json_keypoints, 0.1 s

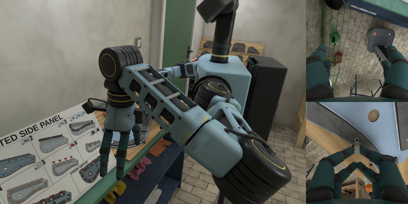R 371 -291 897, -19 -19 -96, 70 -71 0, 7, tips 19 -12 130, 19 12 130, -19 5 131, -19 -6 131. L 272 410 1123, 0 0 -100, 0 -100 0, 112, tips 19 66 131, 19 -66 131, -19 -66 131, -19 66 131. Base. Camera 118 825 1444, 19 -90 -38, -97 -22 5
{"right": {"points": [393.2, -268.6, 1013.2, 361.3, -281.1, 897.4, 380.4, -300.5, 897.4], "thumb": [18.6, -11.7, 130.3], "index": [18.6, 11.6, 130.5], "middle": [-18.6, 5.2, 131.0], "ring": [-18.6, -6.0, 130.9]}, "left": {"points": [272.4, 410.0, 1243.3, 272.2, 344.1, 1123.3, 272.1, 475.8, 1123.3], "thumb": [18.6, 66.1, 131.0], "index": [18.6, -66.1, 131.1], "middle": [-18.6, -66.1, 131.1], "ring": [-18.6, 66.1, 131.0]}, "base": [0.0, 0.0, 0.000]}

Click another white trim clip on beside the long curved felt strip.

{"right": {"points": [392.2, -271.0, 998.0, 363.1, -285.2, 882.0, 377.1, -299.5, 882.0], "thumb": [18.6, -5.6, 127.8], "index": [18.6, -0.1, 125.9], "middle": [-18.6, -7.1, 125.1], "ring": [-18.6, 6.5, 125.0]}, "left": {"points": [272.4, 409.7, 1243.4, 272.2, 344.0, 1123.3, 272.1, 475.7, 1123.4]}, "base": [0.0, 0.1, 0.000]}
